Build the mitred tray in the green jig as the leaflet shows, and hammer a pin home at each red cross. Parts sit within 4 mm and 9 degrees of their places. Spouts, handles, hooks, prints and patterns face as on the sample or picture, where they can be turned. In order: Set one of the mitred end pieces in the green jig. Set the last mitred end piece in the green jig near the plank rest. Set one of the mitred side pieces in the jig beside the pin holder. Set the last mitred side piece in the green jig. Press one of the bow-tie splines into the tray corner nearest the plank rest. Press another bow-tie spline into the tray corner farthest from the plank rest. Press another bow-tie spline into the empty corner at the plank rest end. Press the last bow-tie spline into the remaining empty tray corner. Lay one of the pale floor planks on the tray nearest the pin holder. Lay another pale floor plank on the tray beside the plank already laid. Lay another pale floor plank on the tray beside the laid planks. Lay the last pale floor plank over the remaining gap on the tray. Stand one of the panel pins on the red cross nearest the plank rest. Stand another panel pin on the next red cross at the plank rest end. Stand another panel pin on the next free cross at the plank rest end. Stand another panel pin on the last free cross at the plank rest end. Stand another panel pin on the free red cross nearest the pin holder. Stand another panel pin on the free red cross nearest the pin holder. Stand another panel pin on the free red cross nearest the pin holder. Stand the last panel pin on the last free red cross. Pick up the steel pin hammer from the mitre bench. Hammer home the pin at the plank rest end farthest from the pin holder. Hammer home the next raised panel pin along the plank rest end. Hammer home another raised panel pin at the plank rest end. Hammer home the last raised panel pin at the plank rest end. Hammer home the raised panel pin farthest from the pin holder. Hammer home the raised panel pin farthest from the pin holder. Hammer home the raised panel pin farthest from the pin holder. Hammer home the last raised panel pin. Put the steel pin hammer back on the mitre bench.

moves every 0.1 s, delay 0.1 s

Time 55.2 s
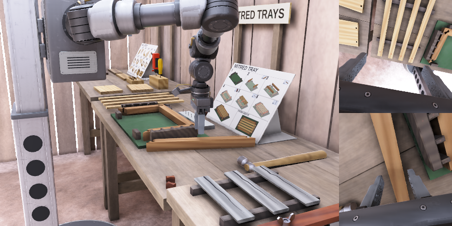C515 R527595533500600500486500599048e533493482 L440515705500600500539500408110e380435687

R501521500
R500518500500500500500
R500511500
R500504500
hold
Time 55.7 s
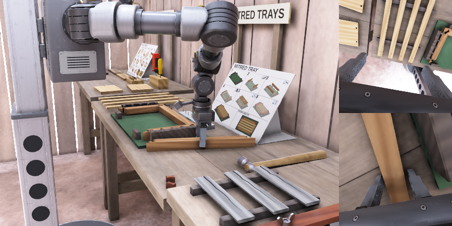C515 R528606533500600500486500599048e534501483 L440515705500600500539500408110e380435687

R499499500500500500475
hold
hold
hold
hold
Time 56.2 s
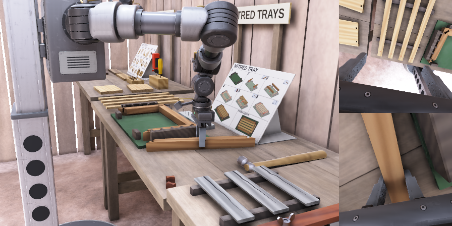C515 R528606533500600500486500599034e534501483 L440515704500600500539500408110e380435687

hold
R500489500
R500476500
R497461503500502500500
R491455507500505500500e498467502
R478462518500512500500e500473517
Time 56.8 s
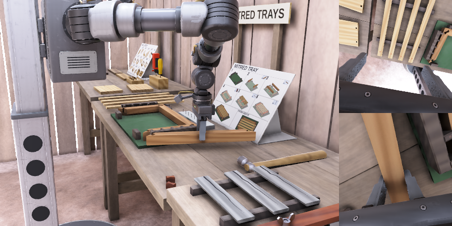C515 R527598533500600500487500599034e534495482 L440515704500600500539500408110e380435687

R466477529500518500500e503485532
R459490535500522500500e504495545
R457495537500524501500e502500552
R456498536500524501500e499502556
R456498536500524500500e496501559
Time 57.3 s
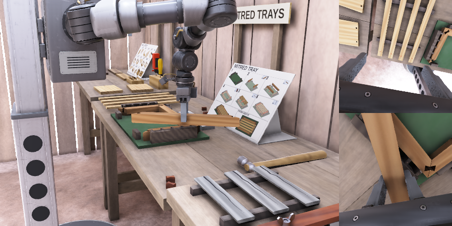C515 R511586547500600500519500598034e534488499 L440515705500600500539500408110e380435687

R456498536500524500500e491500562
R456498536500524501500
R455498536500524501500
R456497536500524500500
R456497536500525500500
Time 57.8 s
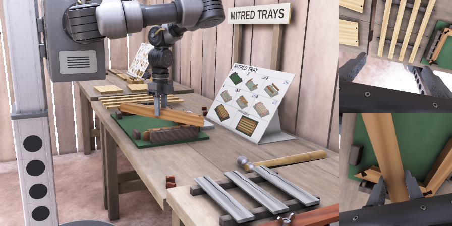C515 R488586565500600500558500581034e529489530 L440515705500600500539500408110e380435687

R456498536501525500500
R457498536501524500500e471501549
R460498533500522501500e470500543
R468498526500518501500
R478498518501513500500
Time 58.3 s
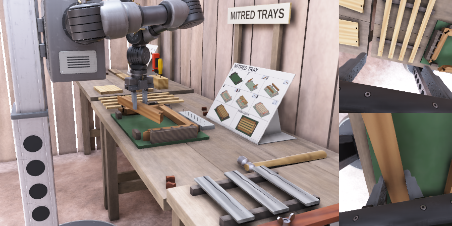C515 R466585583500600500587500549034e514490557 L440515705500600500539500408110e380435687

R488498510501507500500
R495499504
hold
R500499500500500500500
hold
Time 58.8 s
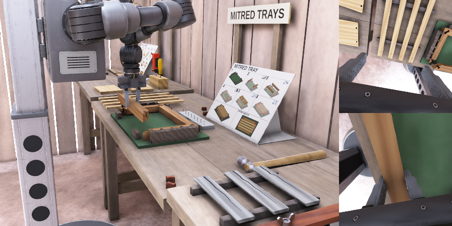C515 R460585588500600500592500538034e509490563 L440515704500600500539500408110e380435687

hold
R499511499
R498521498500501500500
R498525498
R500522500
R501516500
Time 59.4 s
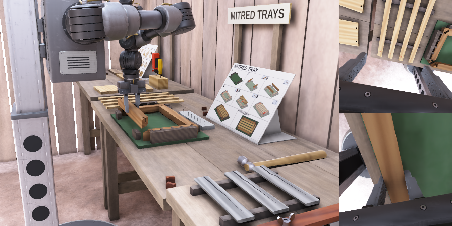C515 R459592588500600500593500537034e508496564 L440515705500600500539500408110e380435687

R501510500
R501504500
hold
hold
hold
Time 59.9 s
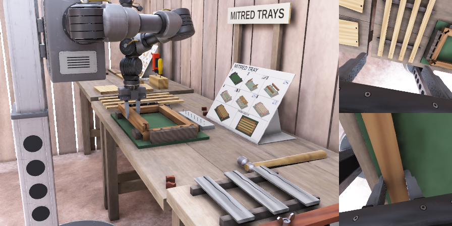C515 R459597588500600500593500538034e508501564 L440515705500600500539500408110e380435687

R499508500
R499516500
R500517500
R500511499
R500505499
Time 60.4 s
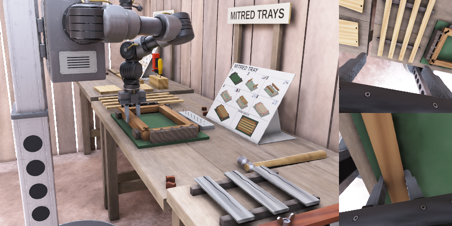C515 R459602588500600500593500538034e508505565 L440515705500600500539500408110e380435687

hold
hold
hold
R500499500
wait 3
R500500500500500500511
hold
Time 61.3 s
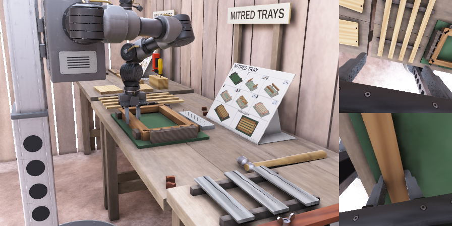C515 R459603588500600500593500538034e508506564 L440515705500600500539500408110e380435687

hold
hold
R500499499
R500491499
R500480499
